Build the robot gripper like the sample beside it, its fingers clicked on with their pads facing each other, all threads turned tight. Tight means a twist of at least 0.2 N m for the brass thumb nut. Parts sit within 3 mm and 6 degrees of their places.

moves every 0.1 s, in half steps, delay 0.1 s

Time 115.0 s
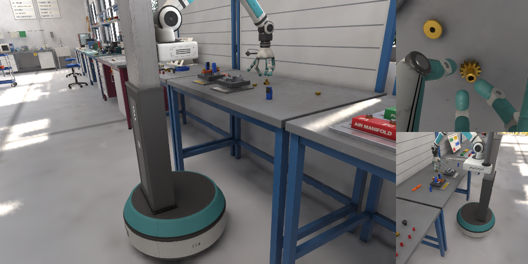C521 R593568652499600499592501539032t500476646i613463629m514519646r486520647l387463629e526432624

hold
hold
hold
R498514499
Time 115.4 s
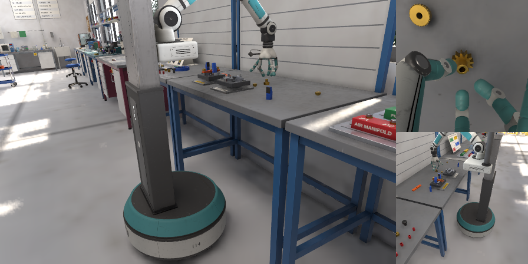C521 R596568653500600500592500540032t500476646i613463629m514519646r486520647l387463629e528435625

R498530499502500501500
R498536499
R499530497
R497516497
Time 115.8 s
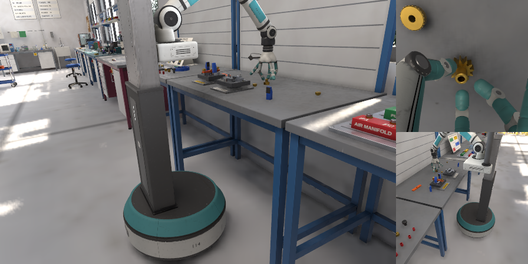C521 R596574653499600500592500540032t500476646i613463629m514519646r486520647l387463629e530438625

R497504497
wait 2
Rt500501500m499499500r501498499
Rt500505500m497496500r503495499
Rr503495500
